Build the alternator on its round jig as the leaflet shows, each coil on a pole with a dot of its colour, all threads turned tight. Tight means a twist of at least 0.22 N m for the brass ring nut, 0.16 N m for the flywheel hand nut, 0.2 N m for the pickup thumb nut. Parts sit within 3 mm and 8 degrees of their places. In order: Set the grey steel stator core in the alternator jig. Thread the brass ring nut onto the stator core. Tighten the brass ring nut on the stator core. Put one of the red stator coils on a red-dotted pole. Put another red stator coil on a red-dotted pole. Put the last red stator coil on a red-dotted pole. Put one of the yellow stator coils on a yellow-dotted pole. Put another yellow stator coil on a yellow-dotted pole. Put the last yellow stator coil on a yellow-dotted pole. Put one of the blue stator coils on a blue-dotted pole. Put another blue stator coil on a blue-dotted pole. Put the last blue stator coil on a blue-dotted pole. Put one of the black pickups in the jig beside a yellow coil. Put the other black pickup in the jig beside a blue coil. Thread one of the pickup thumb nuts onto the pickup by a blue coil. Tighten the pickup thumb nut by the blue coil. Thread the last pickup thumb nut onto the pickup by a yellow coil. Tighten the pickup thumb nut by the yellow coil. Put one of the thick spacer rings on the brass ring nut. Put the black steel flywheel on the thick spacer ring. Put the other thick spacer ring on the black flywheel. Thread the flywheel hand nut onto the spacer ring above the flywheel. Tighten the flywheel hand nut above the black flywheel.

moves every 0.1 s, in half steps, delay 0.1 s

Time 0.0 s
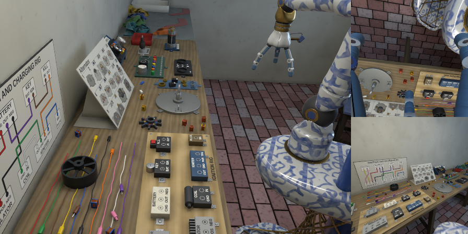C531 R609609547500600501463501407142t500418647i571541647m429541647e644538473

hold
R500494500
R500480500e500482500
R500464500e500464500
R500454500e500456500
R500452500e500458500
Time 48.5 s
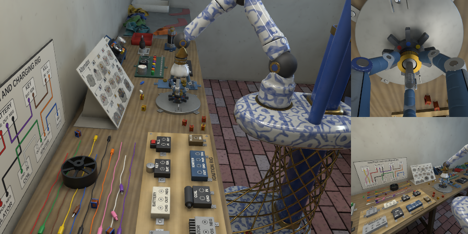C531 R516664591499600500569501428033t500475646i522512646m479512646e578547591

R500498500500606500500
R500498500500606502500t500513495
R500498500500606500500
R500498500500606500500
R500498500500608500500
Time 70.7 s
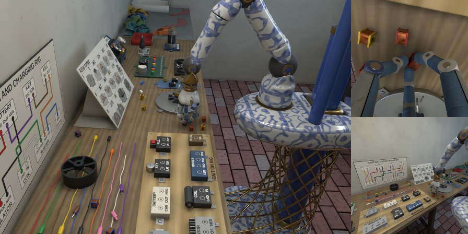C531 R525673541500600500406500535013t500491646i516507648m485508648e568541542

Ri488500496m511500496
Ri488501495m509501496
hold
hold
hold
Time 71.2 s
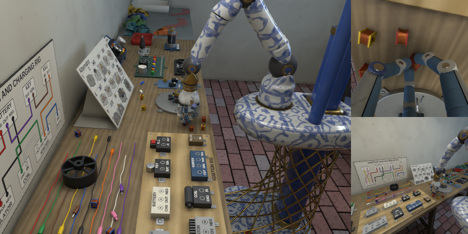C531 R525673541500600500406500535010t500495645i515509648m485509648e568541542

R502478502
R502452506
R506438526498494500500
R511438551498488500500
R518458583500484502500
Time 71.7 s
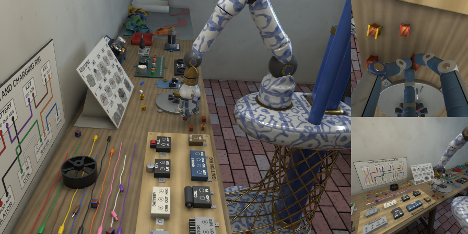C531 R526665543500600499406500534011t500495645i514509648m484509648e574536544

R523480605500480502500
R526494615500476500500
R524500617502476502500
R526504615502476502500
R525508609502478502500
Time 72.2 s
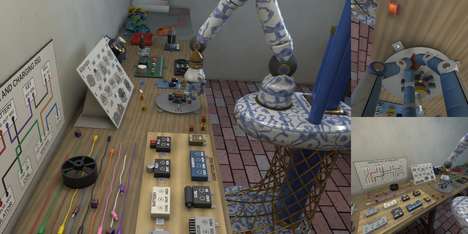C531 R532659570498600499401498515011t500495645i514510648m484509648e582532557

R518520587502484500500
R510534563502488500500
R500540534
R493538513
R492524501
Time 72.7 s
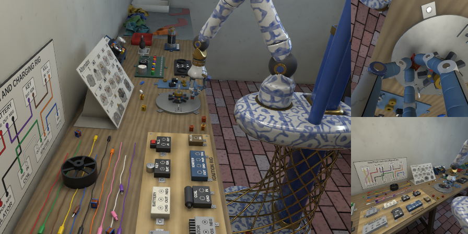C531 R536666591498600499400498502011t500495645i514510648m484509648e579536569

hold
hold
hold
hold
R496496500504498496500
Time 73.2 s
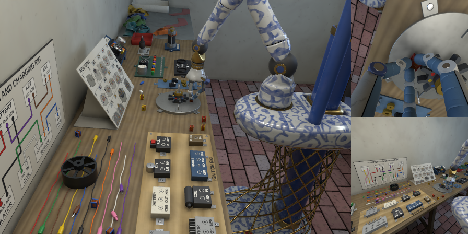C531 R535669591498600500400498502011t500495645i514510648m484509648e576538570

R492494501510496493500
R488496499
R488498499
R490498501
R490498501
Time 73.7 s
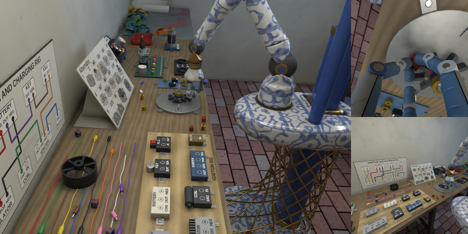C531 R533668591501600504400501500011t500495645i514510648m484509648e574539567

R490500501
R490500501
R490500499
R490500499
R490500501
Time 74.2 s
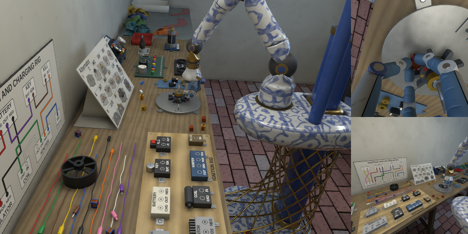C531 R530668591501600504400501500011t500495645i514510648m484509648e573539567

R490500501
hold
hold
hold
hold
hold
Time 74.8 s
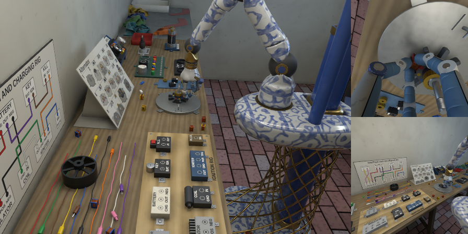C531 R528668591501600504400501500011t500495645i514510648m484509648e572540567

R500502500
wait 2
R502500500i499499499m502499499
Ri500499500m501500500
R500498500t500499500i500501500m500501500
Rt500498500i500501500m499501500
R498498500t500497500i501502500m499501500
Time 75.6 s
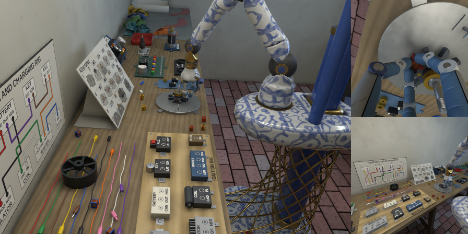C531 R529668591500600504400500500013t500495645i516510648m483510649e572540567

R500494500500498500500t500497500i502502499m498501499
R500474494500488498500t500492500i504503499m496503499
R501456482500474498500t500488501i505502499
R501462454500442498500t500489502i502500500m499501499
R501476430498412498500i499499500m502499499
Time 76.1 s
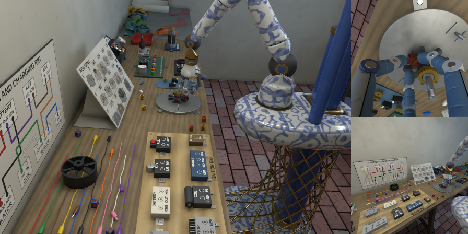C531 R528662588501600504401501485026t500484645i520512647m479512648e576537565

R501488424498398496500t500497501i498498500
R501492428498394496500
R501496430498394496500t500499500
R500496434496392496500m501499500
R502496438496392496500
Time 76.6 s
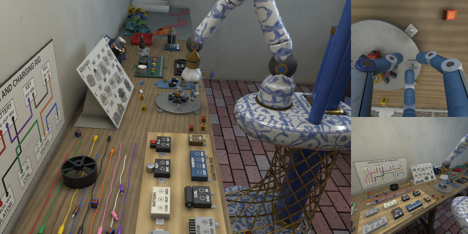C531 R528659568500600503456503410026t500479647i518511647m481511647e581534562

R502496438498392496500
R500496436498392498500
R500496438496394498500
R502496436496394498500
R502496434498394498500
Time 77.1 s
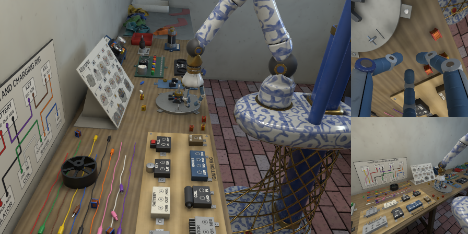C531 R528658551500600501552501414026t500479647i518510647m482510647e581533562

R501498428498392498500
R499502426498396500500
R499512432498410500500
R500518442498426500500
R500514466498458500500
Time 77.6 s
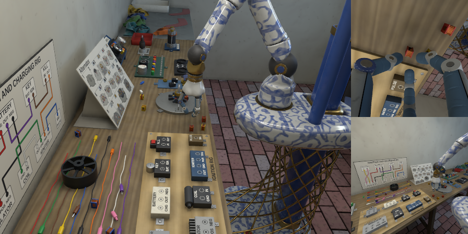C531 R528659532500600501599500489026t500479647i518510647m482510647e576536562

R501506488498486500500
hold
hold
R494518504t500497500i502501500m498501500
R488536507498502500500t500496500i504502500m497502500
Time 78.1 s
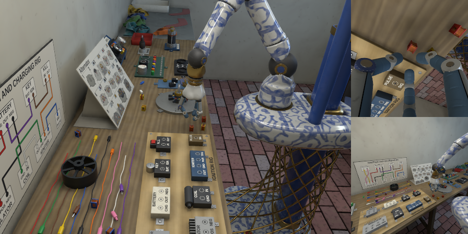C531 R528661529499600500600501501026t500479647i518510647m482510647e574538562

R488546507498504500500
R492548505
R496542502
R498530500
R500516500
